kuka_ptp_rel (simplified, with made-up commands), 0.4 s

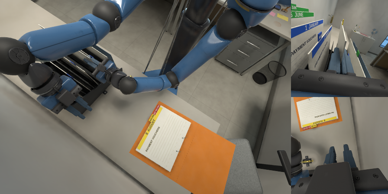R joints -15 82 31 32 -109 -75, 706 63 319, -10 49 -87, 98 19 -1, 22. L joints -18 23 102 70 -69 140, 553 -148 252, 17 -98 -6, -97 -18 17, 6. Torso joints 607. Base. Camera 681 260 760, -34 -19 -92, -69 71 11

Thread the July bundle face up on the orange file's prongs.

L: PTP_REL {A1 -0.04, A2 0.28, A3 0.24, A4 -0.15, A5 -0.08, A6 0.42}
L: GRIP(0.0)
